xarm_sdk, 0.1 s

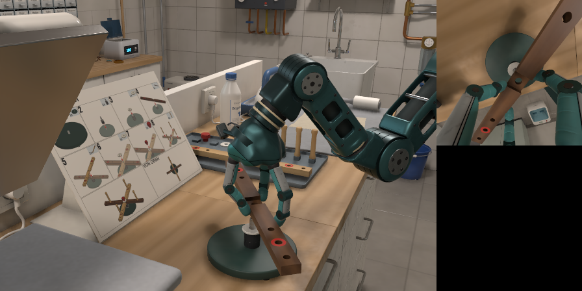R 220 502 112, 0 0 -100, -50 -87 0, 66, tips 0 -14 153, 48 27 152, -48 28 152. Base. Camera -286 1013 481, 72 -61 -33, -64 -77 1
arm.set_servo_cartesian([219.9, 501.8, 112.1, -179.9, 0.1, -29.9])
arm.set_gripper_position(379)
arm.move_thumb(0.0, -13.8, 152.7)
arm.move_index(47.5, 27.4, 152.0)
arm.move_middle(-47.8, 27.6, 152.0)
base.move(0.0, 0.0, 0.0)

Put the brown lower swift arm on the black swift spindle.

arm.set_servo_cartesian([220.1, 502.2, 109.9, -178.4, 0.2, -29.9])
arm.set_gripper_position(295)
arm.move_thumb(0.0, 0.6, 145.9)
arm.move_index(41.9, 24.7, 152.0)
arm.move_middle(-43.2, 24.8, 152.0)
base.move(0.1, 0.0, 0.0)
